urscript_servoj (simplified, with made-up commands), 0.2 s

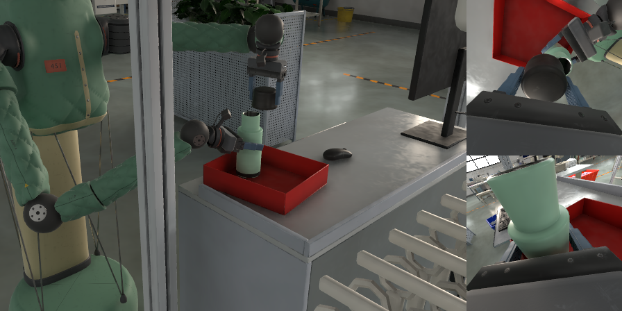R joints 37 4 -54 103 -137 44 -7, 693 350 113, 32 91 -26, 94 -33 0, 77. L joints 85 60 -72 109 -88 104 155, 727 357 267, -1 0 -100, -96 -28 1, 77. Torso joints 718. Camera 1733 -757 726, -65 64 -40, 69 72 3
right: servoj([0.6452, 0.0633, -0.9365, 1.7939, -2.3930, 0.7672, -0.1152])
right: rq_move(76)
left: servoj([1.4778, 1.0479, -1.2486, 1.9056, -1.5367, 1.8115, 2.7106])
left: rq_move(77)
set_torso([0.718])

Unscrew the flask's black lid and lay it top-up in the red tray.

right: servoj([0.6523, 0.0599, -0.9318, 1.8008, -2.3938, 0.7803, -0.1070])
right: rq_move(99)
left: servoj([1.4895, 1.0260, -1.2794, 1.8049, -1.5698, 1.7946, 2.4750])
left: rq_move(100)
set_torso([0.709])
